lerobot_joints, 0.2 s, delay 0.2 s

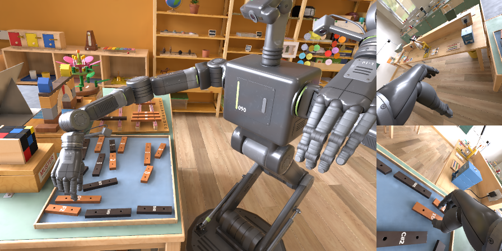R joints 81 32 -78 54 101 -55 -41, 660 -197 45, -1 0 -100, 59 81 -1, 16, tips 15 25 124, 15 69 125, 6 44 74, -10 40 66, -22 39 60. L joints 98 65 -37 111 83 -114 38, 416 342 402, 0 0 -100, -100 0 0, 96, tips 15 12 123, 21 -106 124, 4 -106 125, -13 -107 122, -28 -104 102. Torso joints 213. Base. Camera 804 450 586, -60 -67 -44, -76 65 7
{"right_j1.pos": 81.3, "right_j2.pos": 32.1, "right_j3.pos": -78.2, "right_j4.pos": 54.0, "right_j5.pos": 100.9, "right_j6.pos": -55.4, "right_j7.pos": -41.2, "right_grip.pos": 17, "right_thumb_x.pos": 14.7, "right_thumb_y.pos": 25.3, "right_thumb_z.pos": 124.5, "right_index_x.pos": 15.1, "right_index_y.pos": 68.8, "right_index_z.pos": 125.4, "right_middle_x.pos": 6.3, "right_middle_y.pos": 43.5, "right_middle_z.pos": 74.2, "right_ring_x.pos": -9.8, "right_ring_y.pos": 40.3, "right_ring_z.pos": 66.2, "right_little_x.pos": -21.6, "right_little_y.pos": 38.8, "right_little_z.pos": 60.0, "left_j1.pos": 97.9, "left_j2.pos": 64.6, "left_j3.pos": -36.8, "left_j4.pos": 111.4, "left_j5.pos": 82.8, "left_j6.pos": -113.5, "left_j7.pos": 38.4, "left_grip.pos": 100, "left_thumb_x.pos": 15.1, "left_thumb_y.pos": 12.0, "left_thumb_z.pos": 123.1, "left_index_x.pos": 21.1, "left_index_y.pos": -105.7, "left_index_z.pos": 124.2, "left_middle_x.pos": 4.0, "left_middle_y.pos": -106.2, "left_middle_z.pos": 125.3, "left_ring_x.pos": -12.5, "left_ring_y.pos": -106.9, "left_ring_z.pos": 121.5, "left_little_x.pos": -28.1, "left_little_y.pos": -104.4, "left_little_z.pos": 102.2, "t1.pos": 212.8, "forward.pos": 0.0, "left.pos": 0.0, "turn_left.pos": 0.0}

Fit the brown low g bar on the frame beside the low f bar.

{"right_j1.pos": 81.1, "right_j2.pos": 32.3, "right_j3.pos": -78.0, "right_j4.pos": 54.0, "right_j5.pos": 100.9, "right_j6.pos": -55.3, "right_j7.pos": -41.5, "right_grip.pos": 16, "right_thumb_x.pos": 14.9, "right_thumb_y.pos": 25.4, "right_thumb_z.pos": 124.5, "right_index_x.pos": 14.9, "right_index_y.pos": 68.2, "right_index_z.pos": 125.4, "right_middle_x.pos": 6.5, "right_middle_y.pos": 43.6, "right_middle_z.pos": 74.1, "right_ring_x.pos": -9.8, "right_ring_y.pos": 40.4, "right_ring_z.pos": 66.1, "right_little_x.pos": -21.3, "right_little_y.pos": 38.6, "right_little_z.pos": 59.5, "left_j1.pos": 97.8, "left_j2.pos": 64.6, "left_j3.pos": -36.8, "left_j4.pos": 111.4, "left_j5.pos": 82.7, "left_j6.pos": -113.5, "left_j7.pos": 38.4, "left_grip.pos": 100, "left_thumb_x.pos": 15.1, "left_thumb_y.pos": 12.0, "left_thumb_z.pos": 123.1, "left_index_x.pos": 21.1, "left_index_y.pos": -105.7, "left_index_z.pos": 124.2, "left_middle_x.pos": 4.0, "left_middle_y.pos": -106.2, "left_middle_z.pos": 125.3, "left_ring_x.pos": -12.5, "left_ring_y.pos": -106.9, "left_ring_z.pos": 121.5, "left_little_x.pos": -28.1, "left_little_y.pos": -104.4, "left_little_z.pos": 102.2, "t1.pos": 212.8, "forward.pos": 0.0, "left.pos": 0.0, "turn_left.pos": 0.0}
